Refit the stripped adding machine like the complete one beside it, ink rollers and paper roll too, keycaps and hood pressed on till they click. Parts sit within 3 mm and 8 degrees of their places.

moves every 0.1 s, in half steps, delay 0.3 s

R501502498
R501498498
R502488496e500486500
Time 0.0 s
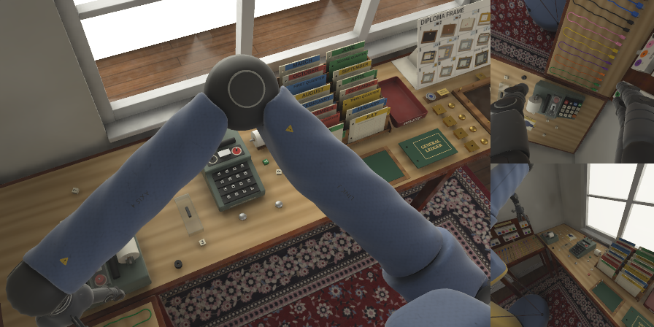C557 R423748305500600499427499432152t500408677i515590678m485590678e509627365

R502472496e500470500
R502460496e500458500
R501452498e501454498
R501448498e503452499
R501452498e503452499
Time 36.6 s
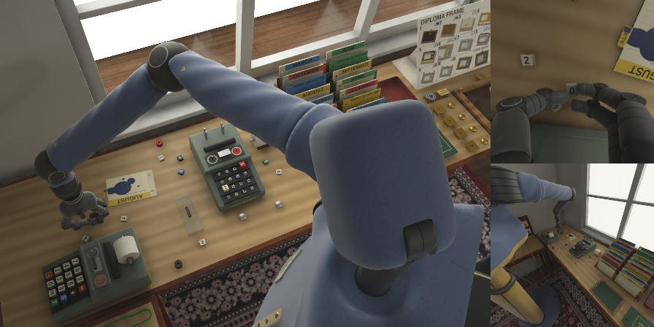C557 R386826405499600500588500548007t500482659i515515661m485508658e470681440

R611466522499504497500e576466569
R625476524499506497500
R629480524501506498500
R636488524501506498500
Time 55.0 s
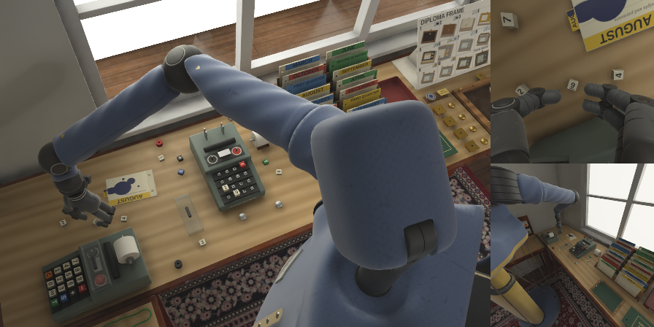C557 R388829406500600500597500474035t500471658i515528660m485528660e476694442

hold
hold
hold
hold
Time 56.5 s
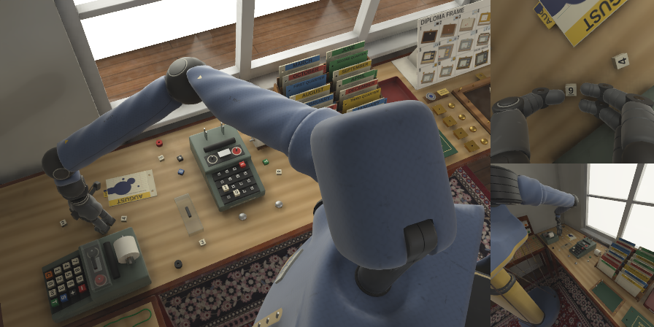C557 R388836406500600500589500455020t500477658i515520660m485520660e476700440

Rt500504500i500495500m500495500
Rt500504500i500495500m500495500
Rt500499500i500500499m500495500
Ri500500499m500495500
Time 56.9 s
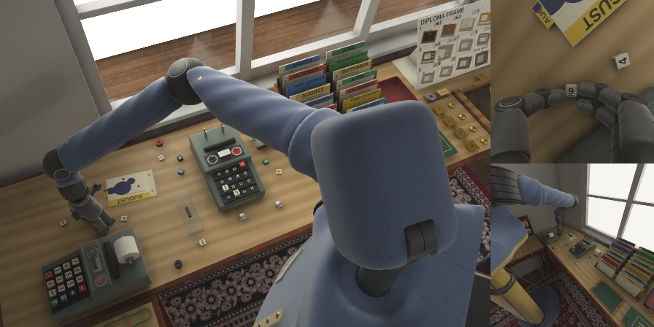C557 R388836406500600500589500455012t500481659i515515660m485514660e477700440

Rt500501499i500499499m500498500
Rt500503499i500497499m500500499
Rt500505498i500496499m500499499
Rm500499499
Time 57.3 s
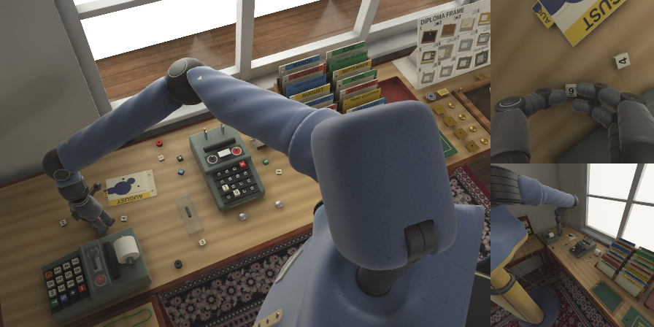C557 R388836406500600500589500455009t500480659i515515660m485509660e477700440

Rt500505498i500495498
hold
R501498498
R501486498
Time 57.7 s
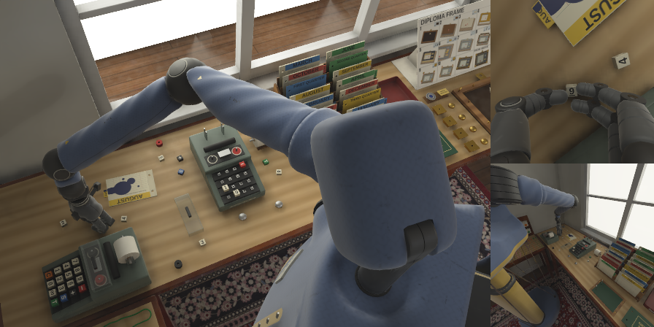C557 R388836406500600500589500455008t500481659i515515661m485509659e477700440

R503468499
R510448501500498500500
R521436505500496500500
R543436517498492499500
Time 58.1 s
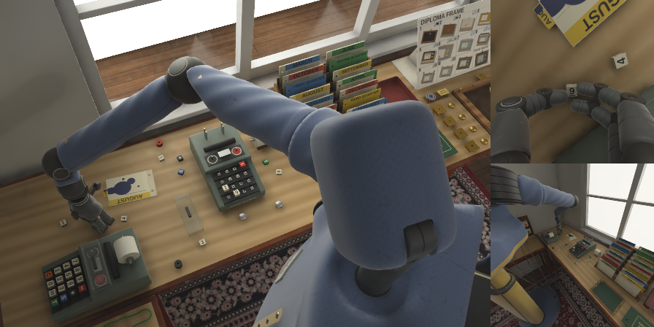C557 R388832406500600500589500455008t500482659i515515661m485509659e477698441

R565444525499488497500
R589454535499484497500e565456563
R606460541499480497500
R621468546499478496500
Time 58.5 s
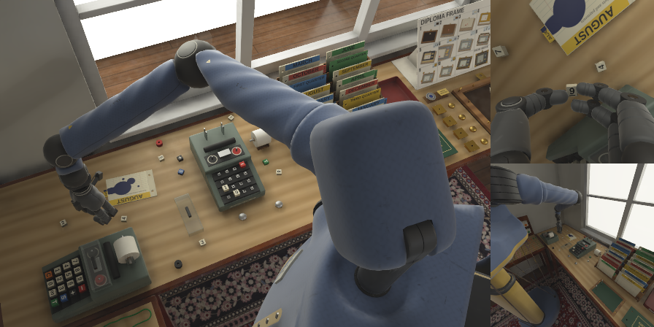C557 R399819410500600500592500461008t500482659i515515661m485509659e485691451

R627474548499478496500
R627480548499476496500
R627482548499476496500
R627484548499476496500
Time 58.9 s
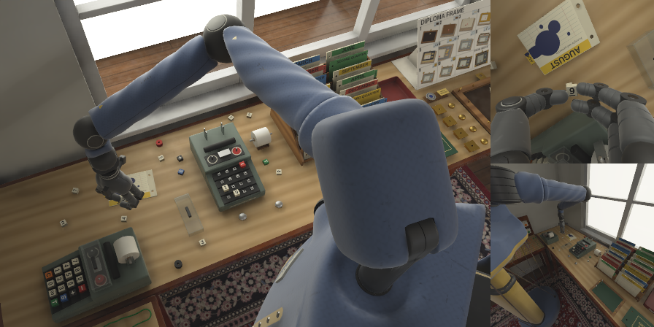C557 R420813419501600500597499474008t500482659i515515661m485509659e505683466

R626486550499476496500e611466545
R627490548499476496500
R625490548499478496500
R625492548499478496500
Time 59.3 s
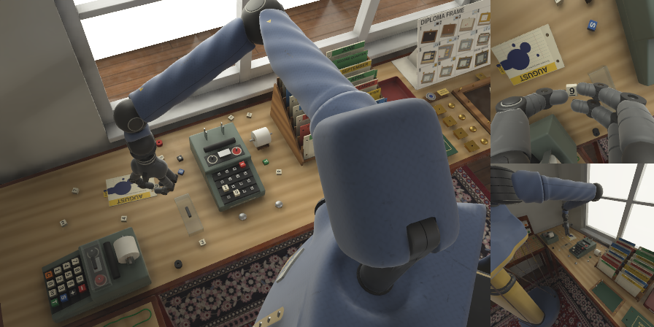C557 R447809430503600501600497492008t500482659i515515661m485509659e529677477

R625496550499476496500
R625500548499476496500
R623502547501478496500e624476509
R614506544501480498500
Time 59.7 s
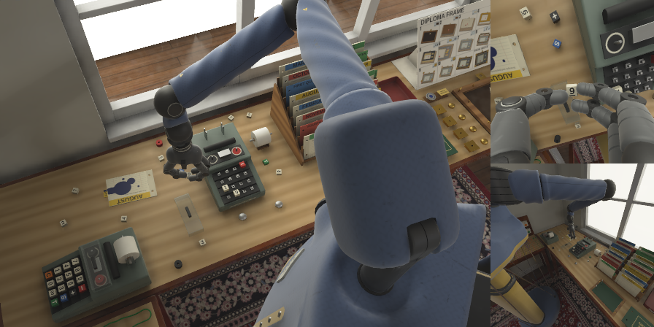C557 R474807440505600501599495509008t500482659i515515661m485509659e555673483

R599510537501482498500
R579518528501486496500
R555522519501490496500
R530522511501494498500
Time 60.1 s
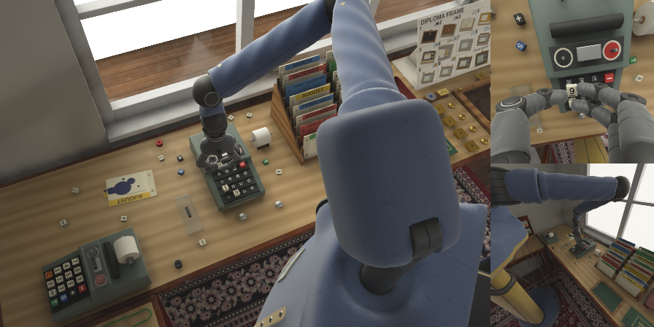C557 R498808450506600502597494524008t500482659i515515661m485509659e579669483

R516520503t500503499i500493497
R506512500500498500500
hold
hold
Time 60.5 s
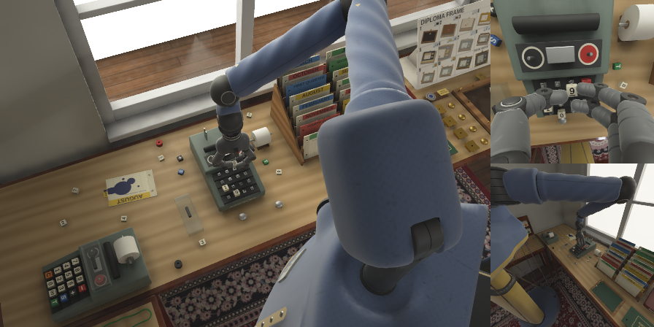C557 R507813453507600502595493529008t500482659i515515661m485509659e585670483

hold
hold
hold
hold
hold
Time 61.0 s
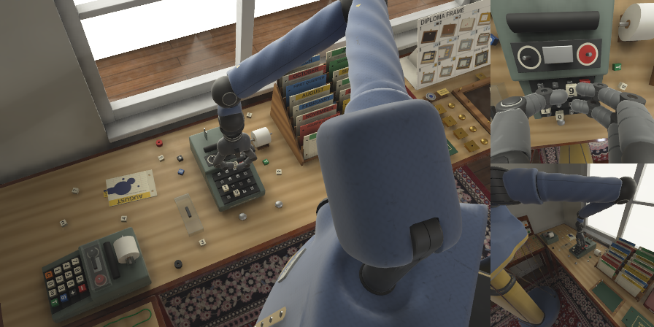C557 R507813453507600502595493530008t500481660i515515661m485509659e586670483

hold
R499500496
hold
R499500497
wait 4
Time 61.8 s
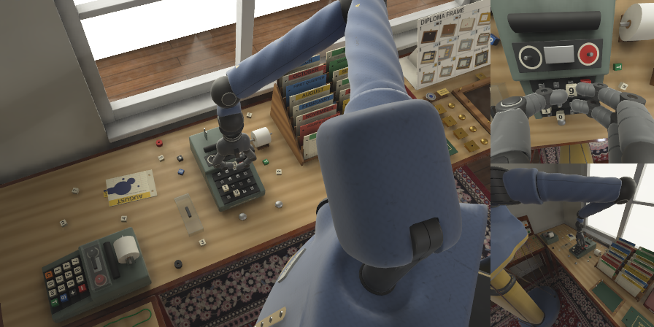C557 R506813453507600502595493530008t500481660i515515661m485509659e585670483

hold
R501502496
R501504496
R501508498
R499510497
R499512497
R501512496
R503510497
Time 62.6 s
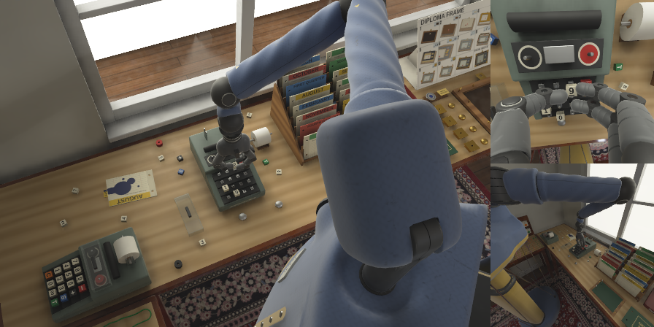C557 R506815453507600502595493530008t500481660i515515661m485509659e584671483

R503508497
R501504498
R501504498
hold
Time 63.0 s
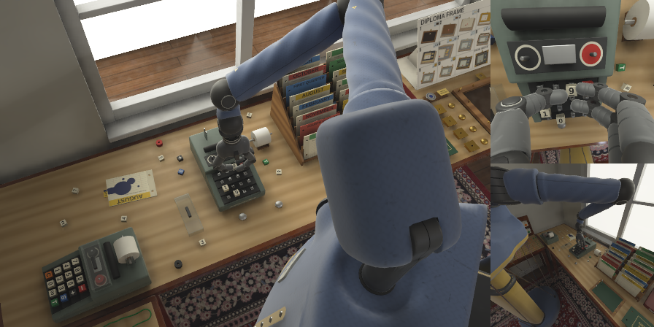C557 R506817453507600502595493530008t500481660i515515661m485509659e584672483

hold
hold
hold
hold
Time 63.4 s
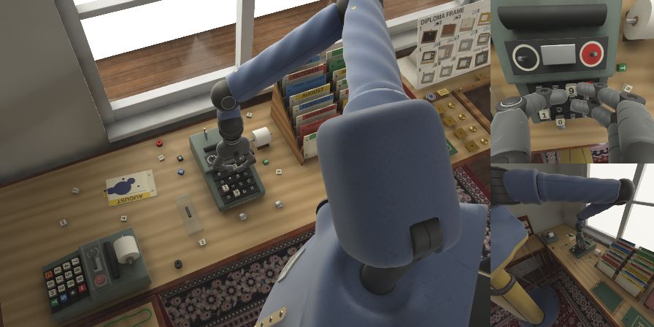C557 R506818453507600502595493530008t500481660i515515661m485509659e583672483

Rt500502499i500497499
Rt500500499i500499500
Rt500498500i500502500m500502500
Rt500497500i500503500m500503500
Rt500495500i500505500m500506500
Rt500489500i500512500m500516501
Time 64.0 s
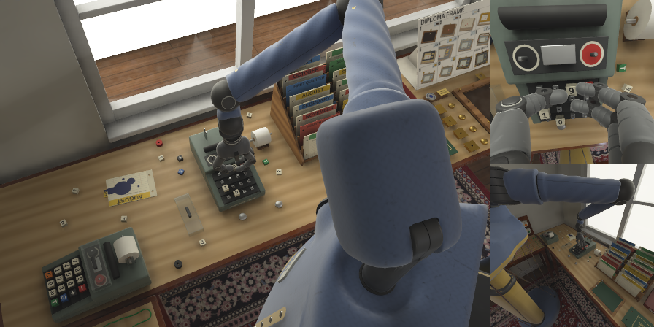C557 R506817453507600502595493530009t500481659i515515661m485509659e584672483

Rt500492500m500516501
Rt500496499i500507499
Ri500503499
hold
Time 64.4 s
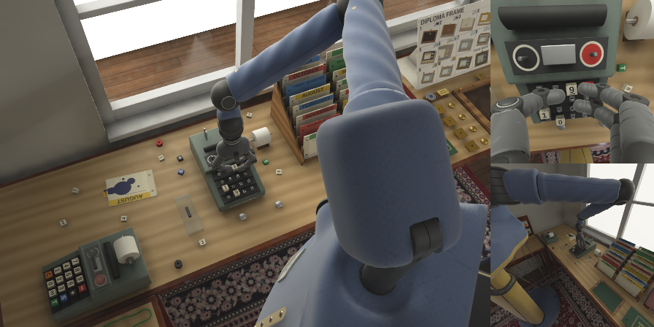C557 R506817453507600502595493530026t500472660i515523661m485519660e584672483

hold
hold
R501496498
R501490498
R496482494
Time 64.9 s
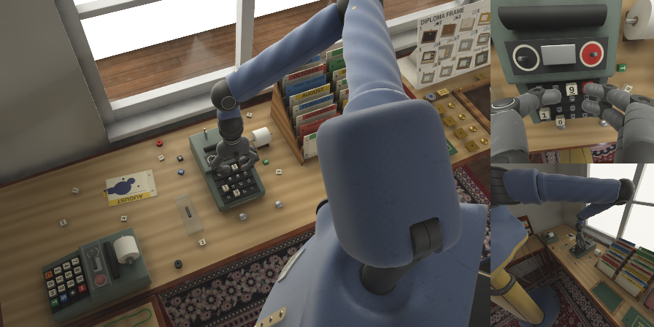C557 R506817453507600502595493530034t500471659i515528660m485527660e584672483

R488476492500498500500e499486502
R472474484500494500500e480486504
R452478475500488500500
R426484464499482502500
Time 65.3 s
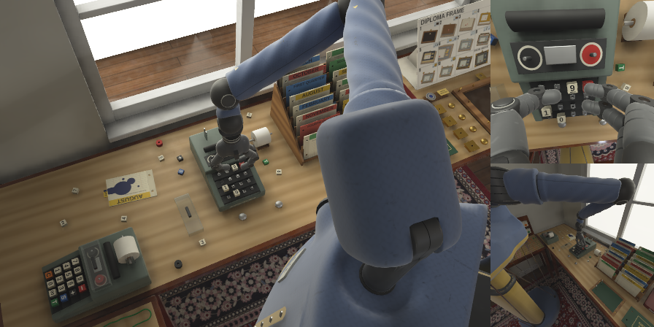C557 R505813452507600502595493531034t500471659i515528660m485527660e584671483

R404490454499478502500
R389498447499476502500
R382504442499474502500e378514491
R381512442499472502500e374512486
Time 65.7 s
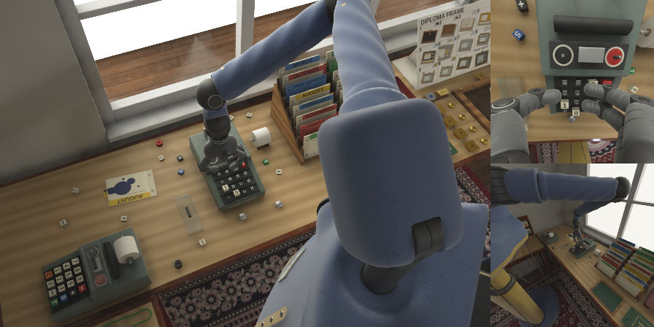C557 R490810446505600503591494541034t500471659i515528660m485527660e569671483

R379520441499472504500e373518477
R379528441499472504500e380520473
R378532443499472504500
R378536443499472504500
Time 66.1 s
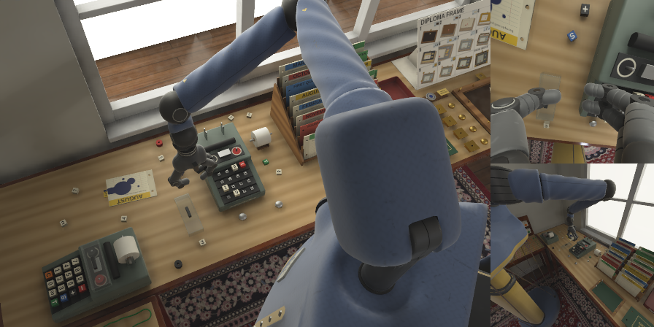C557 R461814433504600502579496561034t500471659i515528660m485527660e541675480

R379540441499472504500
R382540442499474504500
R389538447499474504500e400522446
R404534454499478504500
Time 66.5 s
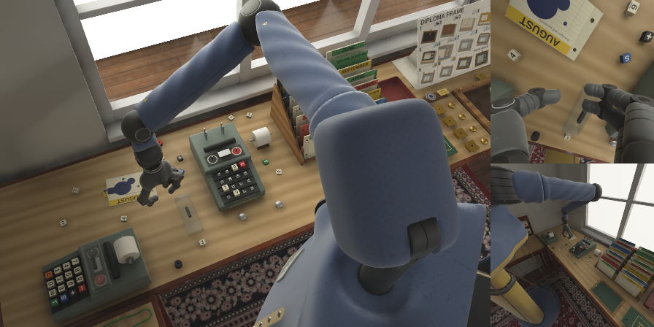C557 R435821421502600501565498576034t500471659i515528660m485527660e515681471

R422530462499482504500
R448524473499488504500
R471516486499492502500
R487508494
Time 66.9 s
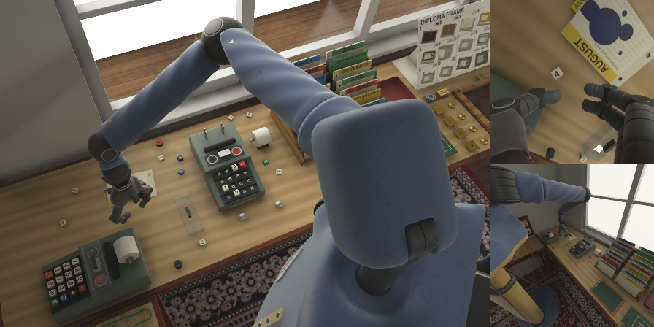C557 R417828413501600500554499584034t500471659i515528660m485527660e495686459

hold
hold
R501500498
hold
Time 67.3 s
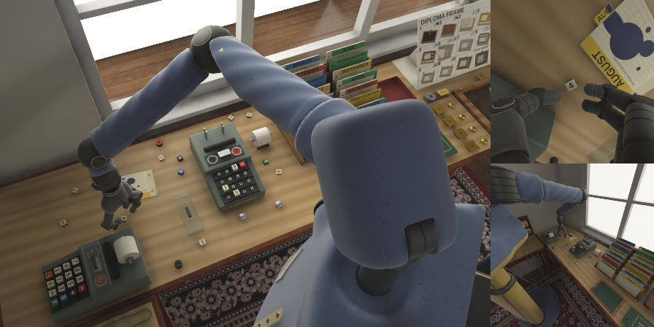C557 R412830411500600500551500586034t500471659i515528660m485527660e492688457

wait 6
R503500499
hold
hold
hold
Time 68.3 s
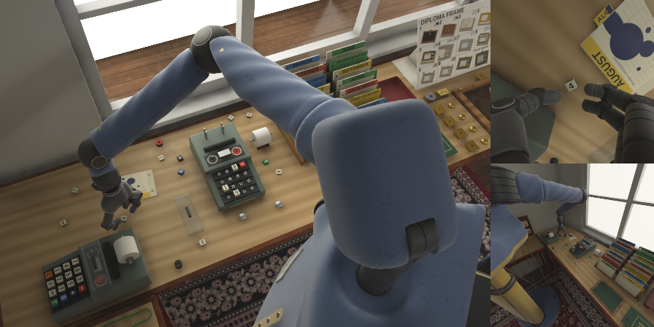C557 R412830411500600500551500586034t500471659i515528660m485527660e492688457

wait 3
R501516496t500507500i500495500m500495500
R502530494
R502534494i500495500m500495500
R501526496i500495500m500495500
R501516498t500501500i500495500m500495500
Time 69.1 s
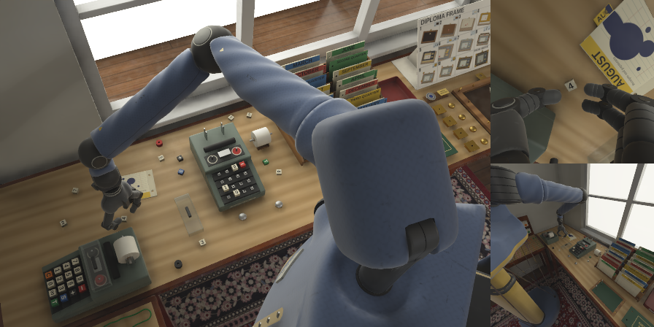C557 R413832411500600500551500586029t500474659i515526660m485525660e491690456

Rt500502500i500495500m500495500
Rt500503500i500495500m500495500
Rt500504500i500495500m500495500
Rt500504500i500495500m500495500
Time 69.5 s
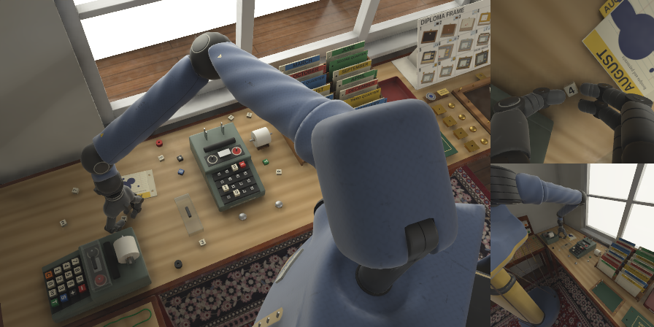C557 R413837411500600500551500586018t500478659i515519660m485518660e491692455

Rt500499500i500499500m500495500
Ri500500499m500495500
Ri500500499m500495500
Rt500502499i500499499m500500499
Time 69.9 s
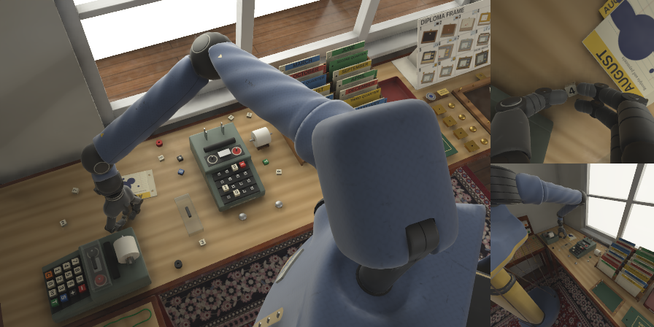C557 R413837411500600500551500586011t500481659i515516661m485513660e491692455

Rt500504498i500497499m500500499
Rt500506500i500495500m500498500
Rt500502499i500499499m500499500
Rt500503498i500497498m500498499
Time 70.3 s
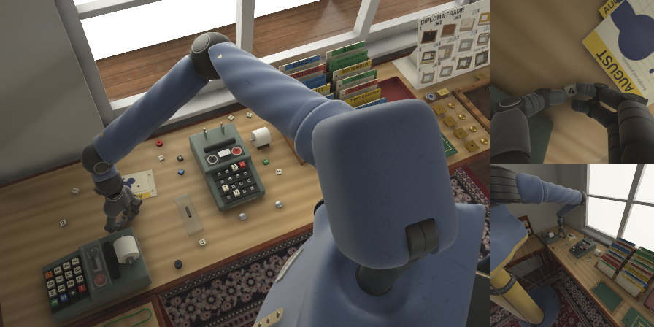C557 R413837411500600500551500586010t500480659i515515660m485509660e491692455

Rt500504497
R501498496i500495498m500498499
R501490496
R501478498
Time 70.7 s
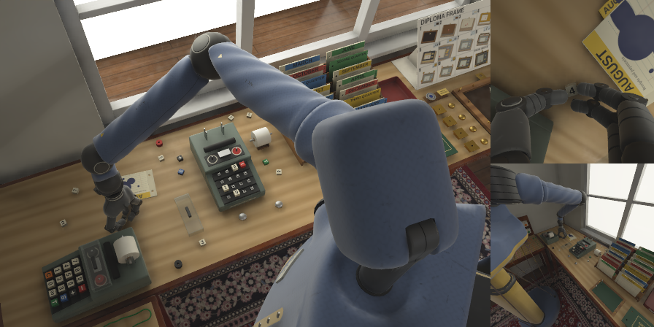C557 R413837411500600500551500586008t500482659i515516660m485508659e491692455

R503464499
R508452501500502500500
R520448505500508500500
R537448511500512500500
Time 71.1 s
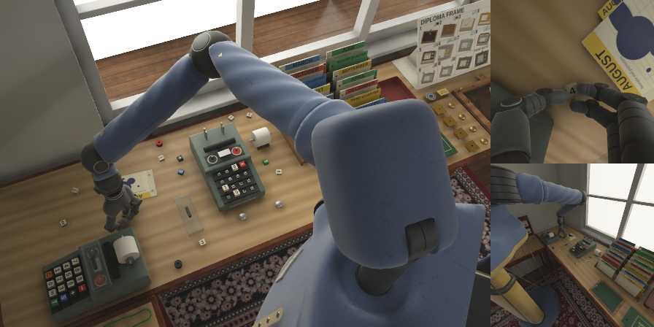C557 R413833411500600500551500586007t500482658i515516661m485506658e492690456

R563454520500520500500
R587458530500530500500e580472551
R606464537500536500500e599474556
R620468539499540497500e611480553
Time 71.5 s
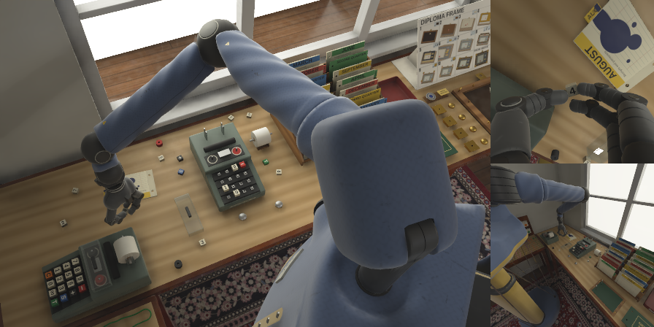C557 R418822413499600500557500583007t500482658i515516661m485506658e501684463

R627472542499544497500e624480552
R629476543499546497500e630478547
R628480545501544498500
R627484542501544498500
